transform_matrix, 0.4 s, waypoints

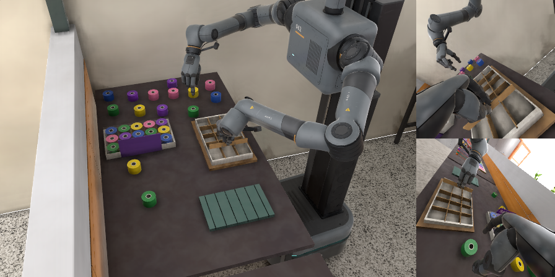R 464 -286 128, 0 -1 -100, 61 79 -1, 41, tips 17 7 124, 27 85 125, 6 44 75, -13 40 67. L 435 32 68, 0 -10 -99, 18 98 -10, 0, tips 17 -42 123, 24 -55 125, 6 -53 124, -14 -43 57. Base. Camera 865 1023 997, -25 -72 -65, -94 34 -1
right matrix: -0.793 0.609 -0.004 0.464 0.609 0.793 -0.008 -0.286 -0.001 -0.009 -1.000 0.128; gripper: 0.041; thumb: 0.017 0.007 0.124; index: 0.027 0.085 0.125; middle: 0.006 0.044 0.075; ring: -0.013 0.040 0.067
left matrix: -0.984 0.180 0.000 0.435 0.179 0.978 -0.103 0.032 -0.018 -0.102 -0.995 0.068; gripper: 0.000; thumb: 0.017 -0.042 0.123; index: 0.024 -0.055 0.125; middle: 0.006 -0.053 0.124; ring: -0.014 -0.043 0.057
base: 0.000 0.000 0.000

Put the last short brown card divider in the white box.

right matrix: -0.786 0.619 0.001 0.464 0.619 0.786 -0.008 -0.285 -0.006 -0.005 -1.000 0.128; gripper: 0.040; thumb: 0.017 0.008 0.124; ring: -0.013 0.040 0.066
left matrix: -0.984 0.180 -0.003 0.437 0.179 0.979 -0.099 0.031 -0.015 -0.098 -0.995 0.056; thumb: 0.022 -0.076 0.104; index: 0.022 -0.035 0.115; middle: 0.006 -0.036 0.114; ring: -0.013 -0.043 0.056
